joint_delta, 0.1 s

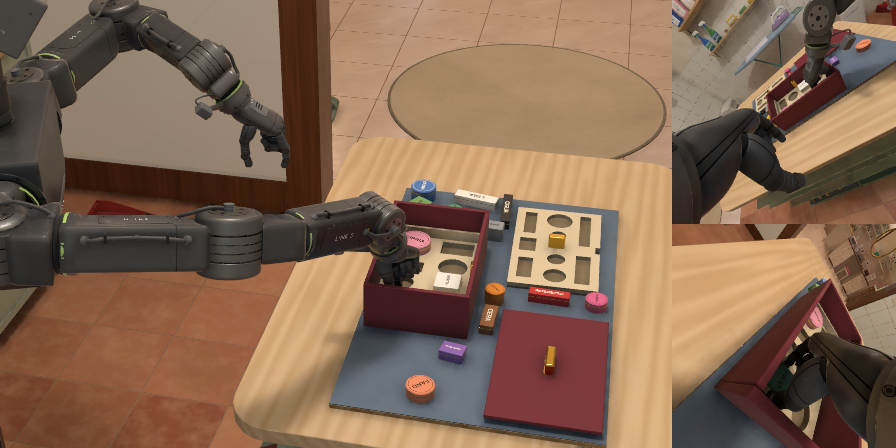R joints 86 6 -110 46 109 -44 -39, 658 -4 50, 12 -23 -96, 35 92 -18, 20, tips 13 17 105, 12 61 105, 6 37 53, -8 36 47, -18 35 43. L joints 99 67 -92 131 66 -70 57, 464 200 212, 0 0 -100, -98 22 0, 32, tips 13 -8 104, 12 -70 106, 5 -37 62, -9 -34 55, -18 -33 50. Torso joints 746. Base. Camera 364 -1503 1180, 11 83 -54, 99 -14 -2

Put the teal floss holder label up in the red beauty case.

R500501500500500500500486t500501500i500499500m500500500r500499501l500500500 L500500500500500500500499t500501500i500500500m500500500r500500499l500500500 B500500500
